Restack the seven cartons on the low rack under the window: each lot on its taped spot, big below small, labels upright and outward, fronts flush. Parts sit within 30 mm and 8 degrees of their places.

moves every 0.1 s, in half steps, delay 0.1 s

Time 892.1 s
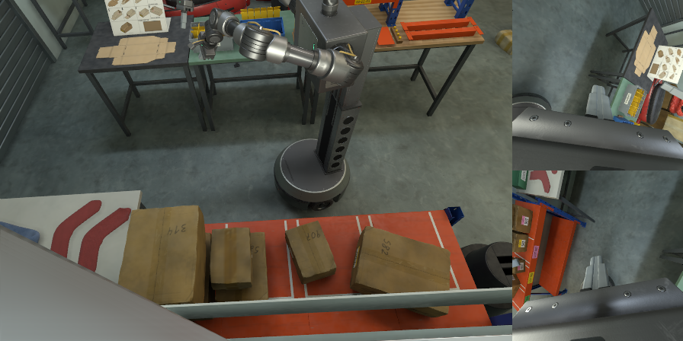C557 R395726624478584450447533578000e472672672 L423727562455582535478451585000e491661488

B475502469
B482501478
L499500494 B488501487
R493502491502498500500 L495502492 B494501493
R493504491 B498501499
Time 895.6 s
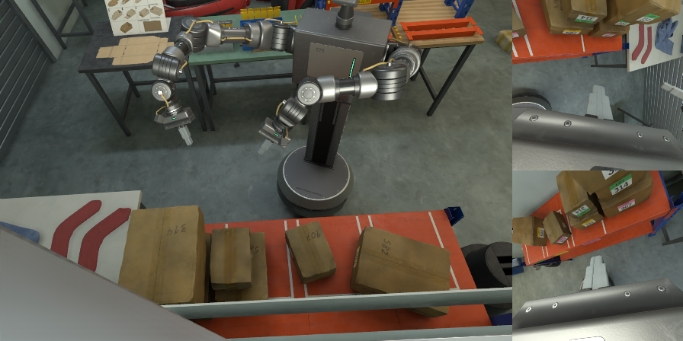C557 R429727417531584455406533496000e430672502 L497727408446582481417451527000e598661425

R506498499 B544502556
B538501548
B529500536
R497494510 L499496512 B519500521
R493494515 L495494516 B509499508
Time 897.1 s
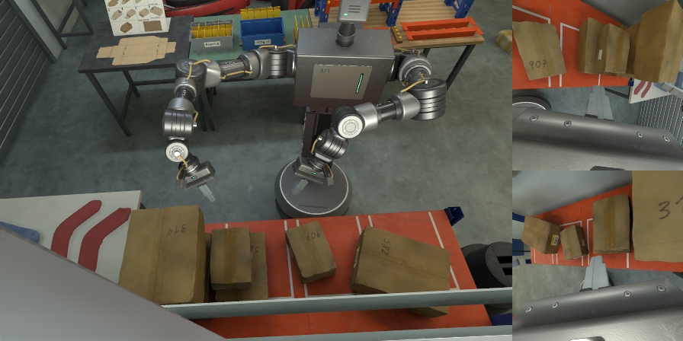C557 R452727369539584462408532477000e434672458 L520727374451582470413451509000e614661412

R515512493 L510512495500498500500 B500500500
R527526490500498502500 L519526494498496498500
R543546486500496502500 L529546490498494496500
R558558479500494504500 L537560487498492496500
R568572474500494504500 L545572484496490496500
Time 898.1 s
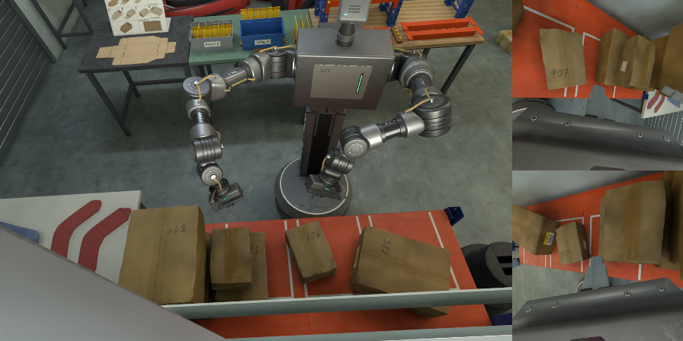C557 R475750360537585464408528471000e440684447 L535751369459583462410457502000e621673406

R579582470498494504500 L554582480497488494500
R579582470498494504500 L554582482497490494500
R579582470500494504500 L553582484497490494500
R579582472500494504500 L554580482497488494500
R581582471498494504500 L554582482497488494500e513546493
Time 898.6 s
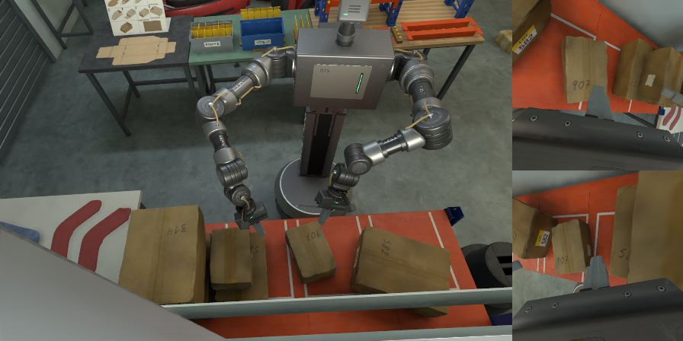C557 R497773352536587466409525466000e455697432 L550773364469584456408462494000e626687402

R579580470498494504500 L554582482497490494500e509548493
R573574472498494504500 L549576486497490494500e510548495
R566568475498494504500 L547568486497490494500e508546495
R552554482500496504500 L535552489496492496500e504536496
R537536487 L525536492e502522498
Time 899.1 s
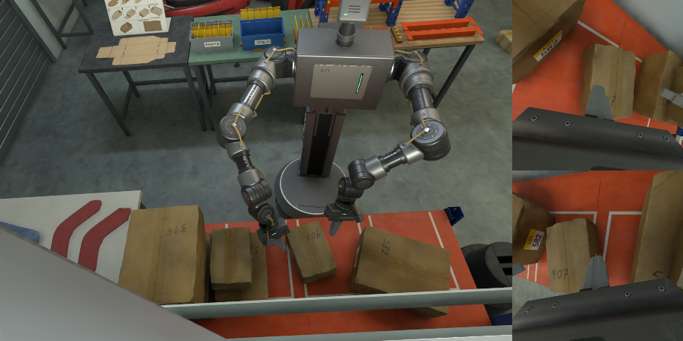C557 R515792345535587467411521460000e472709423 L562792359477584451407467486000e628698401

R516518495e523510492 L512518497498498498500e500512500
R504504498498500500500 L504506500
hold
R500504504
hold
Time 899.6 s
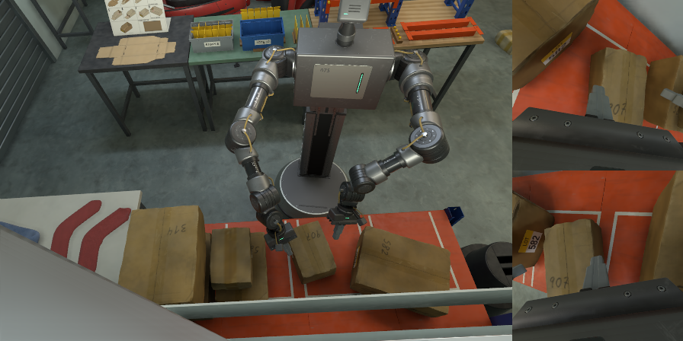C557 R518795344535588467411520460000e475710422 L564796359479584450406468485000e628699401

hold
hold
L498498500
R498500500
hold
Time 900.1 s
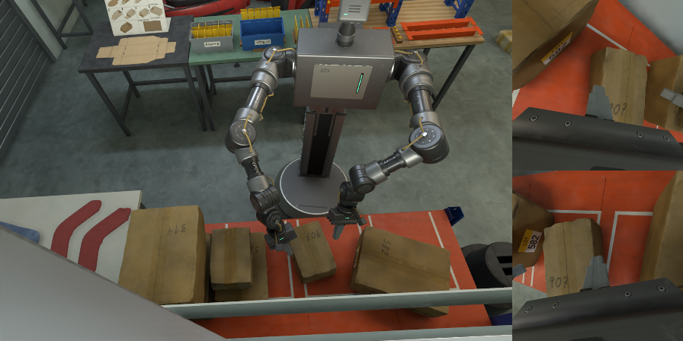C557 R518795344535587467411520460000e475710422 L564796359479584450406468485000e628699401

hold
R502500500
hold
R500506502 L500504500
R496516506 L496516502
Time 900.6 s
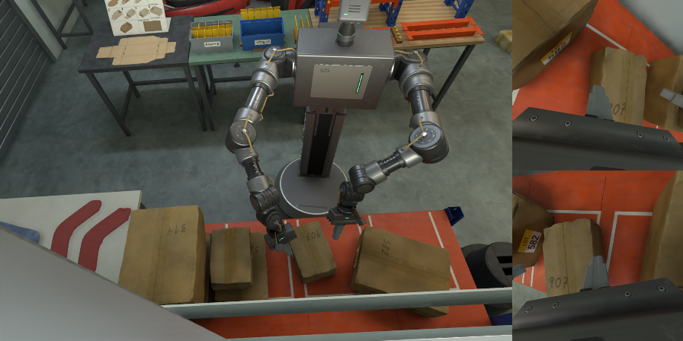C557 R518796343535587467411520460000e475710422 L564796359479584450406468485000e628699401

R495534508 L494534501500502500500
R498548506 L494550501
R502558502 L498556500e504556502
R504556500 L496558500e504560504
R510546503 L494546498
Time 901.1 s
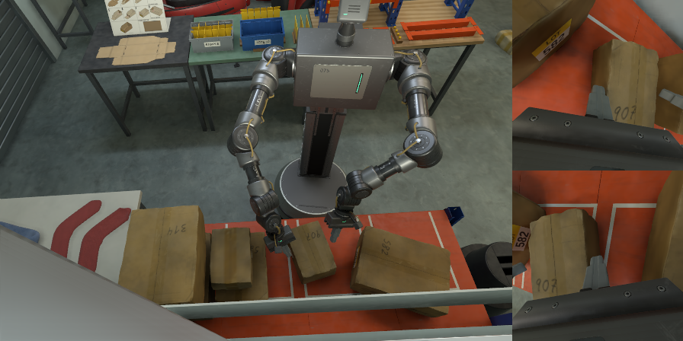C557 R518806345535588467411521460000e477716422 L563806359479584450406468486000e627707401

R518528505 L484528497
R523512508 L478510496
R525502508 L478504498
R523496508500500500500 L484496497
R525490508 L484490497
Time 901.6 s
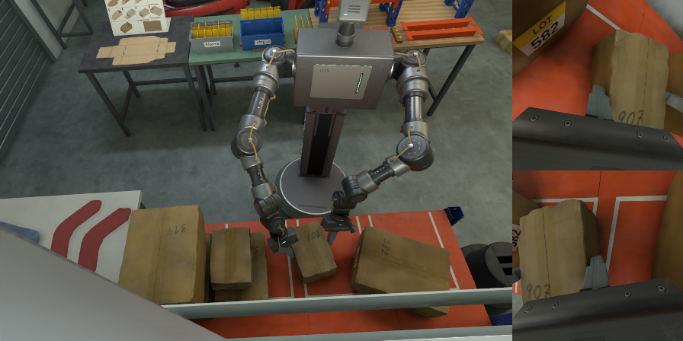C557 R521811345534588466410519461000e480721422 L560811358479584450406469486000e624714402

R526476506502498498500 L482474497
R524454506 L480452496
R522442506 L480438498
R523444508 L482442501
R523462508 L482456501
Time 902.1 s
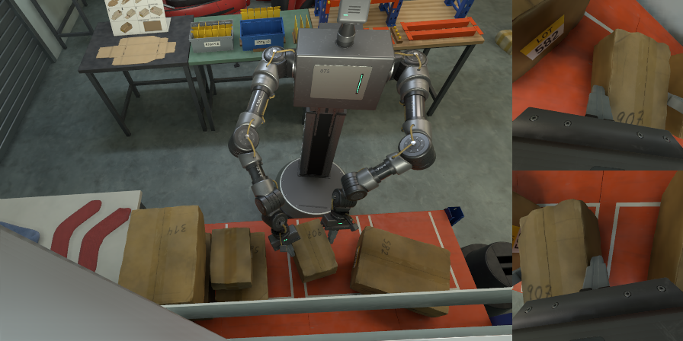C557 R521802345532588466409518462000e477714422 L560803358481585451406470485000e624708402

R522480506
hold
L482492497
hold
hold
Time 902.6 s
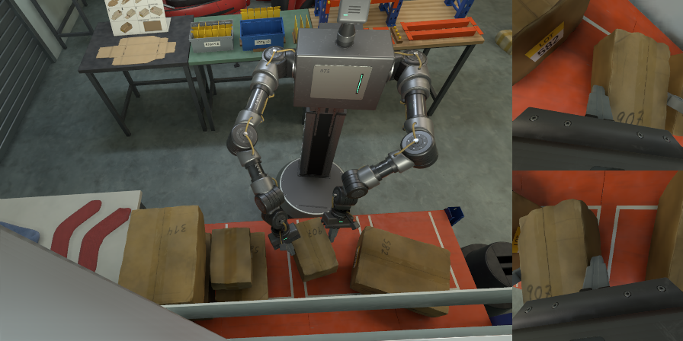C557 R521801345532588466409518462000e476713422 L560801357481585451406471485000e624707401

hold
hold
hold
R519496518500498494500 L479492506498504506500
R513496531500500494500 L474492518498506506500
R502498552500504494500 L465494535498510506500
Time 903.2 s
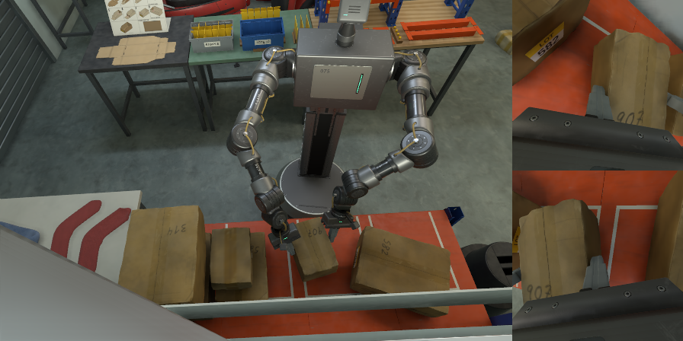C557 R521801346532588466409518462000e476713422 L560801358481585451406471485000e624707401

R492498570500508494500 L458496551497514508500
R485502589500512494500 L451498564497518508500e490496501
R480502599500514494500 L448500570500520506500
R477502604500514494500 L446500574500522506500
R477504604500514494500 L446502576500522506500
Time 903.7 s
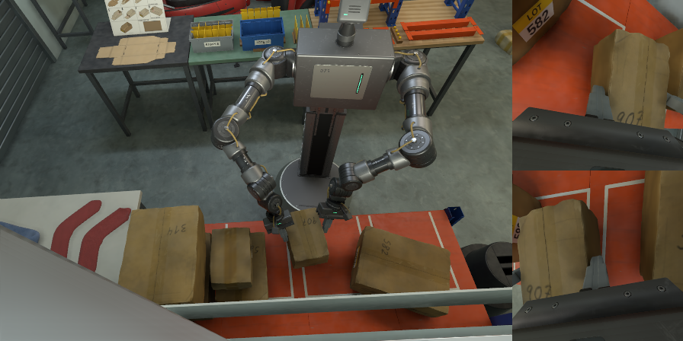C557 R514802362528588462405518472000e458713431 L554803370476585453405470495000e622707402

R482506595500514494500e440502547 L450504572500520506500
R487512579500512494500e453504540 L455508562500518506500
R496522554500506494500e474518528 L466520541500512506500
R501532532502502494500e486526519 L478530524500508506500
R505532514 L487530511
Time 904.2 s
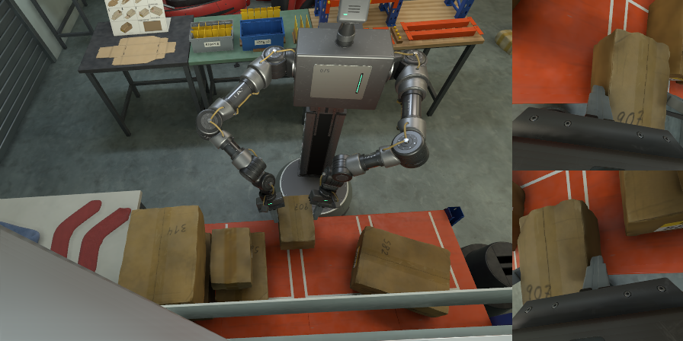C557 R506807383523588458403518485000e444716443 L546807385469585457405470509000e617711403

R508522505500498496500 L492522503
R510510503 L492508501
L492500503
hold
hold
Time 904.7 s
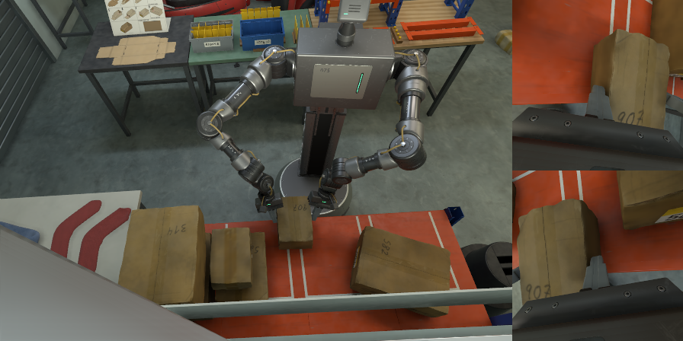C557 R505811384523588458403518486000e444719444 L546811386468584457405469510000e618714403

R500498502 L500500504
R492496501 L508496503
R486486501 L514488503
R488474499 L514474501500500502500
R499452492498496498500 L516452501500496500500
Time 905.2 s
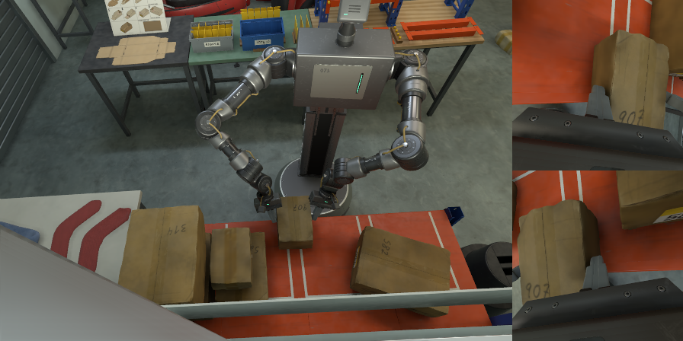C557 R503810384524588459403520485000e442717445 L548810386467584457406468510000e621712403

R513438483496492498500 L518438501500492500500e509448493
R533440467492484495500 L532440503500484498500
R550452452489478493500 L548454506502474496500
R563462439487470493500e531486468 L558462505502468496500
R568466433485468493500 L564468505502464494500
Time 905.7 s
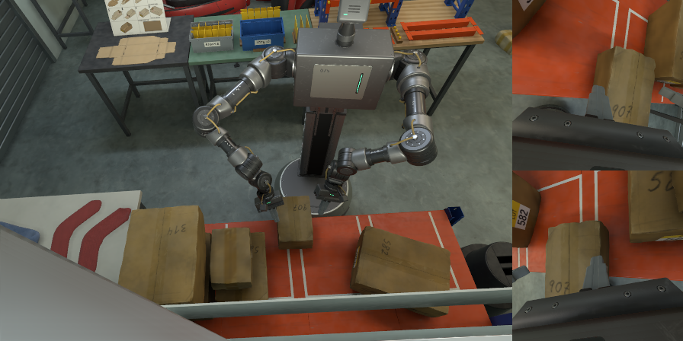C557 R508798378531585457406522474000e443712443 L554798387472584454405469500000e622703401

R570468434483466491500 L568470506502462494500
R570468434483466491500 L568470508502462494500
R563470439483468491500 L564472507502464494500e496464504
R559472445485472493500 L555474509502468496500
R546480458489480493500 L546480508502476496500
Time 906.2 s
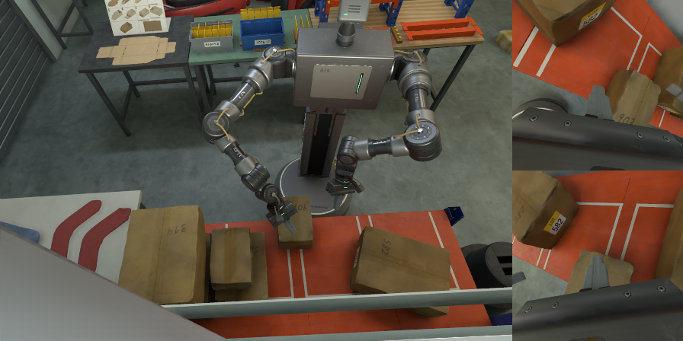C557 R526789360551575458420522444000e455712433 L571790389491586450409473469000e622694402

R530486472492486495500 L532488505502484496500e492476503
R515492485 L516494501e492480503
L504496500500496498500
hold
hold
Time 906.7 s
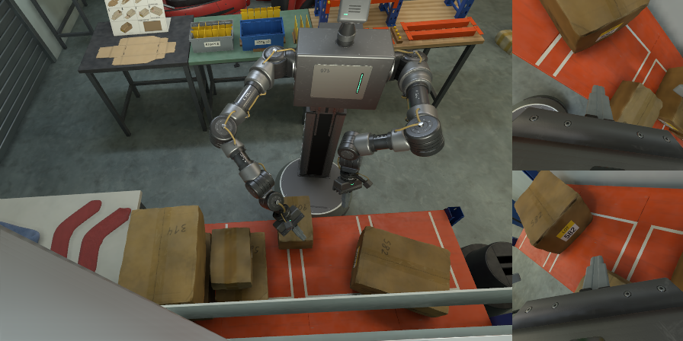C557 R532787355556572459426522436000e459712431 L577787389498587450412475459000e621690402

hold
B504500504
B514500515
B529501530
R505506492 L505506492 B542502544
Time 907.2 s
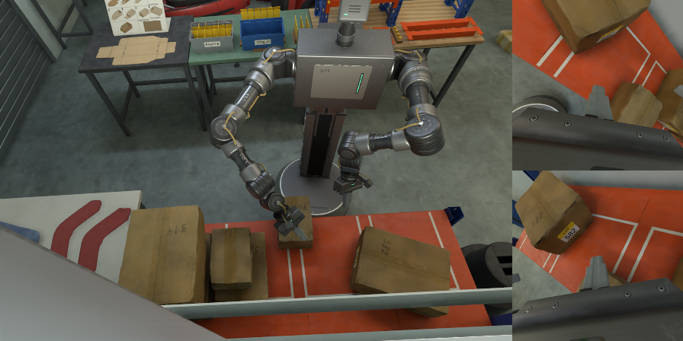C557 R534786354557572460427521435000e459712427 L578787388499587450413475458000e622691401

R507508489502498500500 L507508489 B552502554
R509506491 B558503558
B558503559
R502498502 B552503554
B542502544
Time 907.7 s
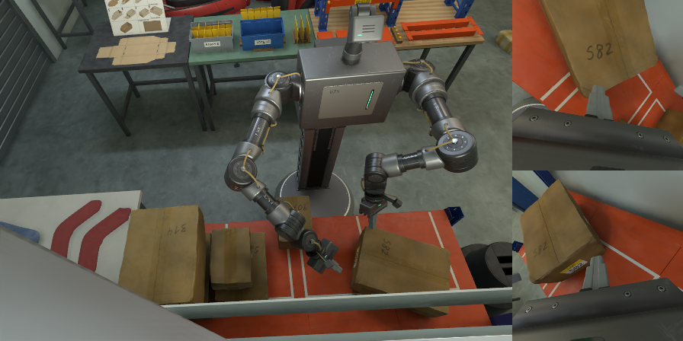C557 R566787321564572472441522422000e479712381 L603788364508587451422475442000e644691386

B528501529
B514500514
R491494507 L493494507 B503500510
B499500515
B499500519
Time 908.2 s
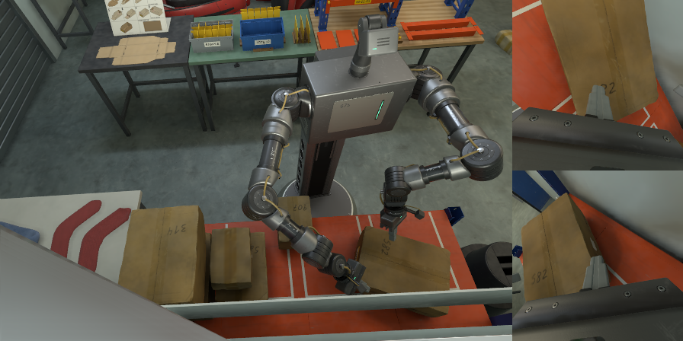C557 R584787308566572478449522417000e492712359 L617788354513587452428475435000e655691380

B500500513
hold
hold
hold
hold
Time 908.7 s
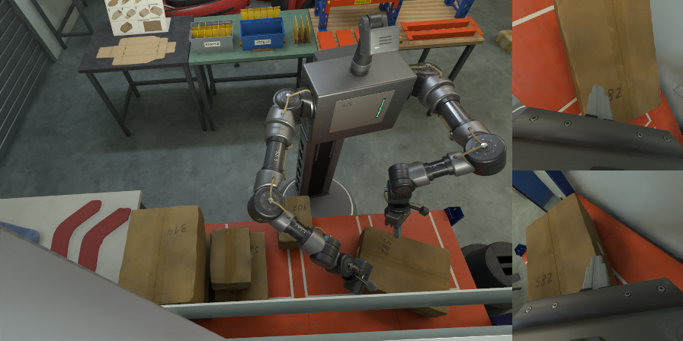C557 R591787309566572481452522415000e496712356 L621788356514587453431475432000e659691383

hold
hold
L502502498
hold
hold
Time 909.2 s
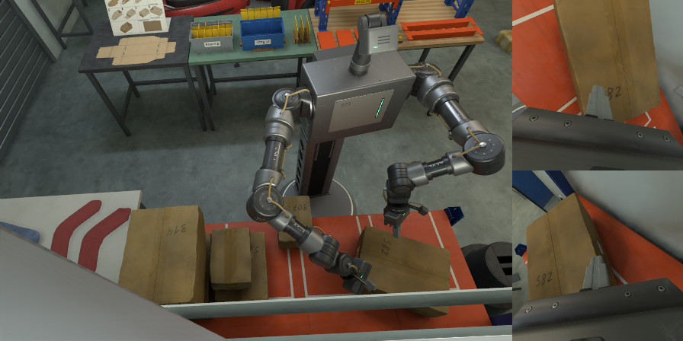C557 R590787309567572481452522415000e496712356 L621787356515587453431475433000e659691383

hold
R510500497498496498500 L508500505500496500500
R523500490496492496500 L517500507500490500500e492484501
R540500481495486494500 L527502512502484498500e484476501
R550500476493480491500 L535502517502478498500e488478501
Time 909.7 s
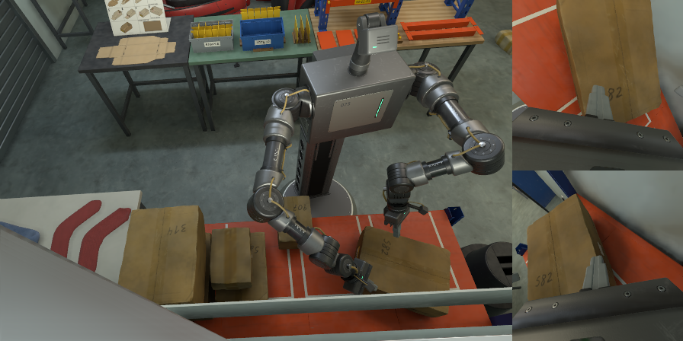C557 R592787308569570482455521413000e499714356 L623787357517587453433475430000e657688383

R563502469489476489500 L542502522504474496500e496490500
R571506466489474489500 L550506524504470496500e494486501
R571504466489474489500 L548506522504470496500e490482501
R560504473491478491500 L542506522502474498500e492488501
R544502480491484491500 L529502516502480498500
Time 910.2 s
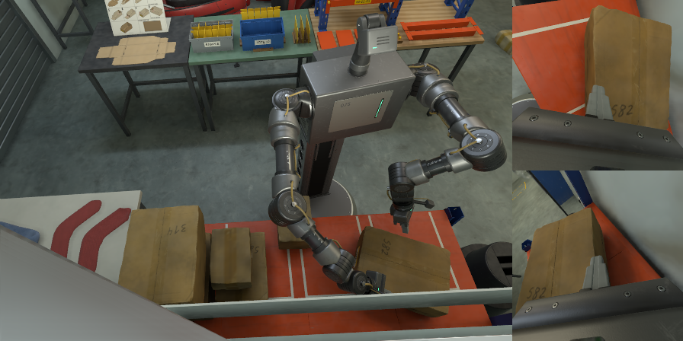C557 R607788301577564491474517405000e516718355 L633789362528588460449478417000e656685383

R529502486495488494500 L521502514502486498500
R515502493496494498500
L504500502
R500498498
hold
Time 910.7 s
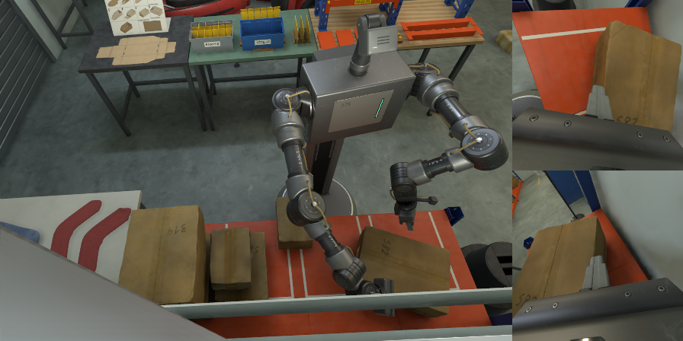C557 R614788298580560495484514402000e529721356 L637789365532588465458480412000e656685384

hold
hold
R500518500 L500518500
R500536500 L500536498
R500554502 L500552498
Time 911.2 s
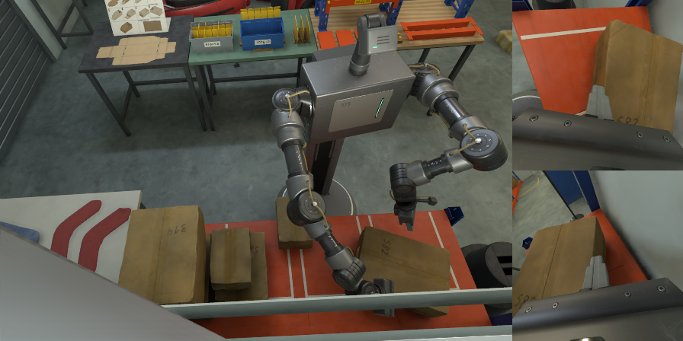C557 R613790298580560495484514402000e529722357 L637791365533588465458480412000e656686383

R502556500500498498500 L500556496
R502554500 L498554498
R504544504 L496544496498500500500
R503528508 L497528492
R503518514 L495516488
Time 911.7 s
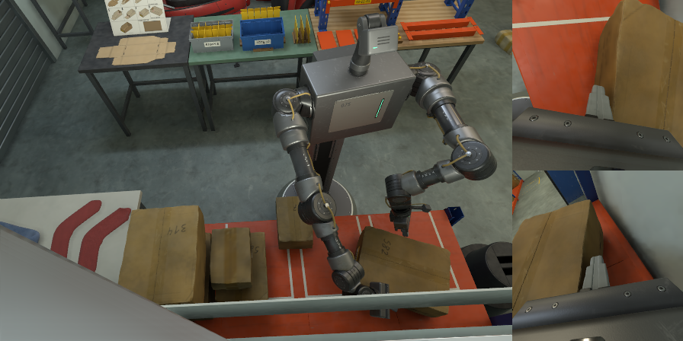C557 R614802298580560496485514402000e539733362 L637803363533588464458480412000e655697382

R505508514 L495506488
R505504512 L495504490
R505500512 L497502492
R505498514 L497500494
R507498517 L497500492
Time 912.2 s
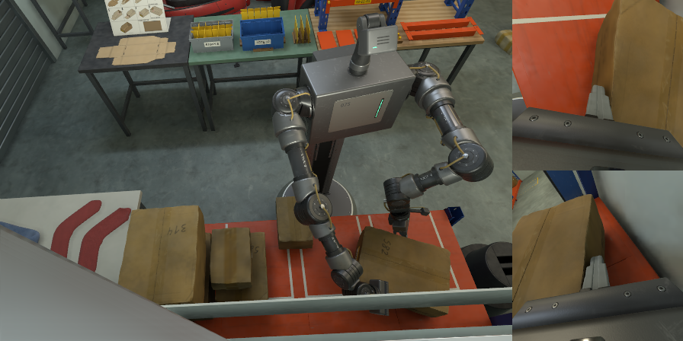C557 R615804300580560494483513402000e536733361 L636805361533587465458480412000e654699382

R508500521 L495500490
R510500525 L495500488
R512498527 L493500485
R513496531 L493498483
R515490533 L492492481
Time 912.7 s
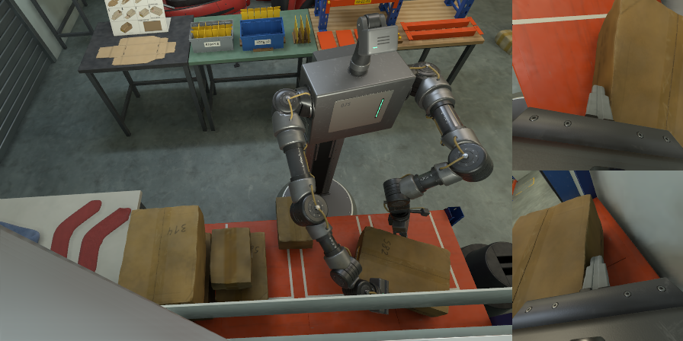C557 R615804301579560492481512403000e532732360 L636805361534588466458482411000e653699382

R517470532 L492472479e494474500
R518448530 L490450477
R518434528 L490434477
R517442534 L487438483
R519460534 L489454483
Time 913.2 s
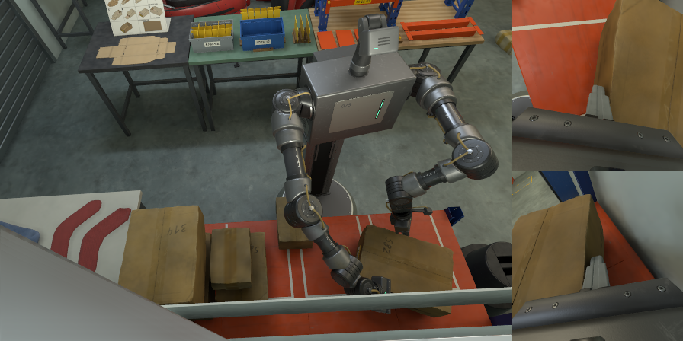C557 R614796300578561491480511403000e527726357 L636798360534589468459484410000e653694382

hold
hold
hold
hold
L489484483
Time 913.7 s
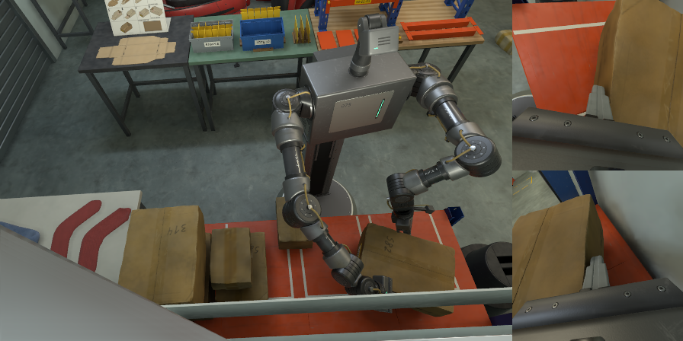C557 R614794300578561491480511403000e525723357 L636796360534589469459484410000e654691383

R519486534 L489482483
R519476536 L491470487
R519462542 L491456493
R516454553 L489450507
R515454567 L488450519
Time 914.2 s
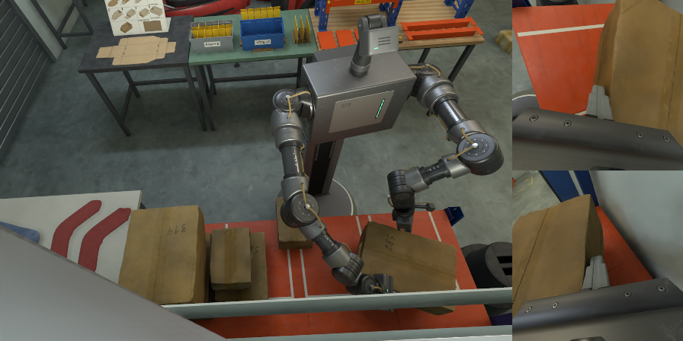C557 R614790302578562491480511403000e521720355 L636791362534589468459484410000e654687383

R514462569 L490458521e483454507
R515466565 L490464519e471446508
R515456563 L491454517e475442510
R515442563 L491440517
R515438555 L493436509
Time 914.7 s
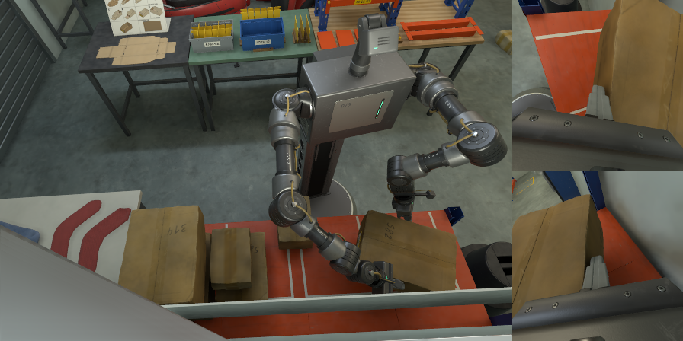C557 R614782311578561491480511403000e512714354 L635783371534589468459484410000e650676385

R514442545 L492442499
R505444535504496494500 L489442485490506501500
R490444527504500494500 L486442475490512501500
R464452525506510495500 L477450466492522501500
R438464527506520495500 L469462459490532503500
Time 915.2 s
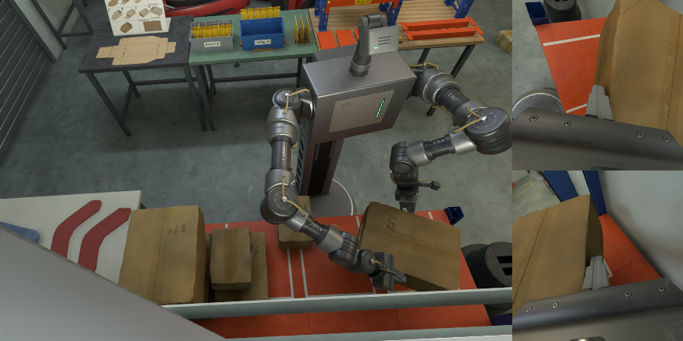C557 R611771313578562488476511404000e507709354 L635773372533589467455484412000e651668387

R421476530504526494500 L462472453490538503500
R417484531505530492500 L460480449490542503500
R419488533505530492500 L456486446492542503500
R423490534502530494500 L456488444492542505500
R429488534502530494500 L453486442490542505500
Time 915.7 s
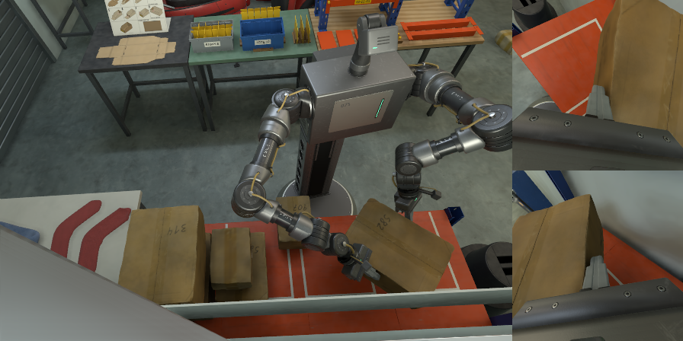C557 R587769314571561465448512415000e484708360 L628770363521589459431485430000e656666388

R429488534502532494500 L451486442489542507500
R431488536503532492500 L447484441491544507500
R433488537503530492500 L443484441493542507500
R435486535501530492500e451496532 L439484439491542507500
R437486533500532494500 L433484438491542507500
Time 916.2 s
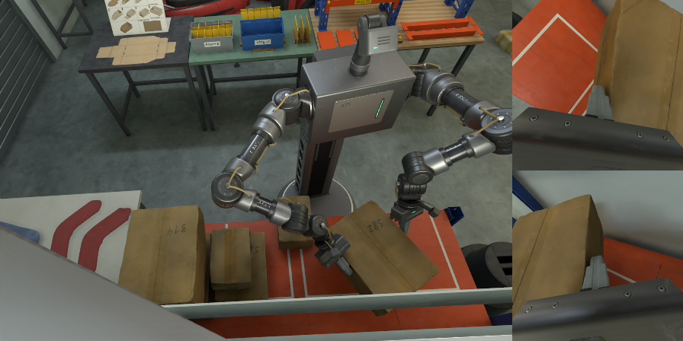C557 R565770318556561444423512437000e466709368 L620771351506589455411484456000e663670388

R441486533500532494500 L431484438491542507500
R443488533500532494500 L427484440493542507500
R443488533501532492500 L421482439493544509500
R445490530501530492500 L417484439495542510500
R457490512500526494500 L423486435495538510500
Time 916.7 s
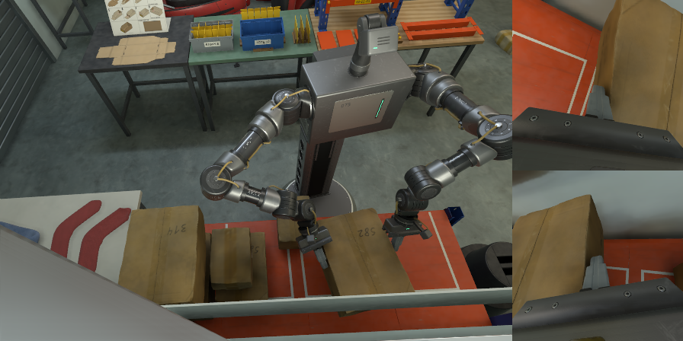C557 R545770324534561428407512466000e457707375 L607771337491589455402484488000e663675387

R472492496500520494500 L431488434495530510500
R496494482499510494500 L450490444493520509500
R514498475e504500496 L465494457
R525506470e506508495 L473504464495506510500
R529520470e508526497 L475520466
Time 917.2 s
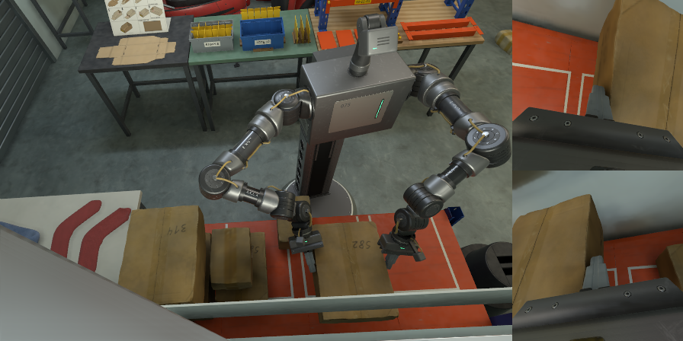C557 R536772318523561424403512481000e457707375 L600773321484589457401484504000e656682384

R528548478e510550501 L474548474
R529570490e510558501 L471570484
R528588500e516566501 L468586495
R528588506e520562500 L470588502
R525578510e518556501 L473576508
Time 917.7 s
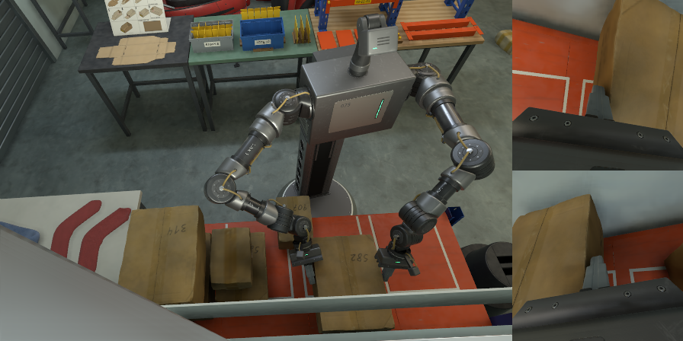C557 R537790314522561424402512482000e459717375 L600791317484589457401484504000e652694382

R523560510 L477560508e500568500
R519536508 L481536506e510552503
R515518507 L483518507e514540503
R514500505 L484500505
R514498505
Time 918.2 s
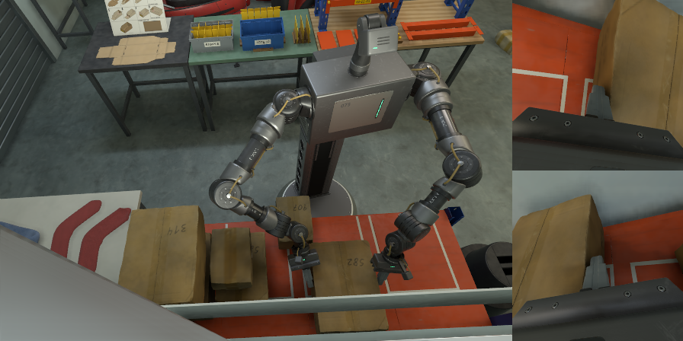C557 R537804314524560424403513480000e462727376 L601805317482588456402483505000e652708382

hold
hold
R510498505 L488496503
R504498504 L496494504
R494494503 L506492504
